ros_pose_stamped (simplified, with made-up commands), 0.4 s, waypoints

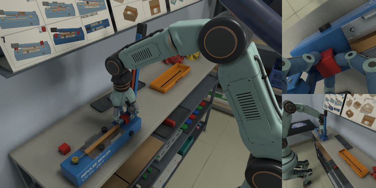R 474 1 926, 0 -6 -100, 87 49 -3, 26, tips 0 -22 145, 15 9 144, -20 12 146. Base. Camera 50 498 1489, 47 -68 -57, -82 -58 1
pose: {position: {x: 0.4738, y: 0.0013, z: 0.9260}, orientation: {x: 0.506, y: 0.862, z: -0.027, w: 0.016}}
gripper: {position: 0.0259}
thumb: {thumb_x: 0.0000, thumb_y: -0.0221, thumb_z: 0.1454}
index: {index_x: 0.0152, index_y: 0.0091, index_z: 0.1439}
middle: {middle_x: -0.0195, middle_y: 0.0124, middle_z: 0.1459}
base: {forward: 0.0000, left: 0.0000, turn_left: 0.000}

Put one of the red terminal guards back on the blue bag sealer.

pose: {position: {x: 0.4740, y: 0.0026, z: 0.9287}, orientation: {x: 0.505, y: 0.862, z: -0.025, w: 0.013}}
gripper: {position: 0.0000}
thumb: {thumb_x: 0.0000, thumb_y: -0.0121, thumb_z: 0.1409}
index: {index_x: 0.0043, index_y: 0.0032, index_z: 0.1375}
middle: {middle_x: -0.0064, middle_y: 0.0050, middle_z: 0.1389}
